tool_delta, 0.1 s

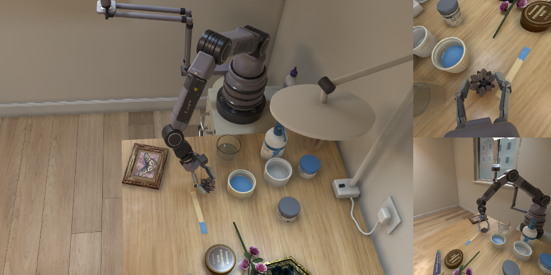R 93 1179 744, 56 77 -31, -48 0 -88, 53. Camera 1232, 6 79 62, 100 -8 0

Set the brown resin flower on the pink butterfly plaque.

R472504462495500509491
